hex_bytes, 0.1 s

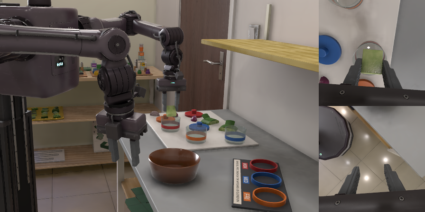R -76 354 843, 8 98 17, 91 0 -42, 46. L 53 383 1438, 0 100 -2, -97 0 -23, 37. Base. Camera 490, 1 25 97, 100 -2 0

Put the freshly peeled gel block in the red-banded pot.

80080080080080080094B7EB7F180880F7E77EDB45800800800
